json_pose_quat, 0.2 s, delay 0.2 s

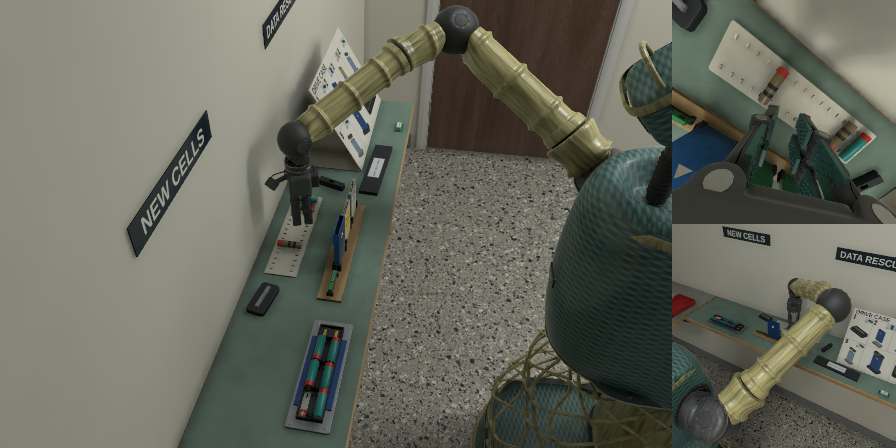R 815 -138 937, -1 1 -100, 31 -95 -1, 26. Base. Camera 512 1038 1981, 13 -73 -67, -99 -16 -2
{"arm": {"position": [0.815, -0.138, 0.937], "rotation": [0.004, -0.988, -0.157, 0.004], "gripper": 0.026}, "base": [0.000, 0.000, 0.000]}

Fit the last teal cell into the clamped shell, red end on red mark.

{"arm": {"position": [0.830, -0.238, 0.936], "rotation": [0.000, -0.999, -0.042, 0.003]}}
